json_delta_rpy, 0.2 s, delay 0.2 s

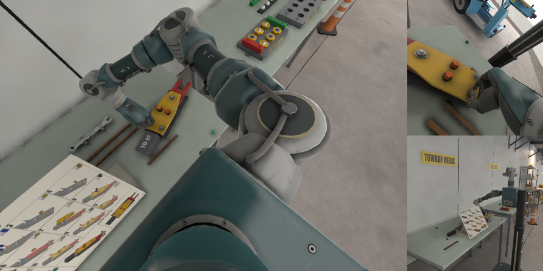R 463 -103 66, -1 0 -100, -97 -23 1, 13, tips 15 27 125, 16 66 125, 7 43 74, -10 40 66, -22 39 60. Base. Head -49 69. Camera 91 -45 639, 23 -27 -93, -76 -65 0

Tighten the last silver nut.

{"arm": {"position": {"x": -0.1, "y": 0.4, "z": 0.5}, "rotation": {"roll": 0.3, "pitch": 0.1, "yaw": 22.6}}}
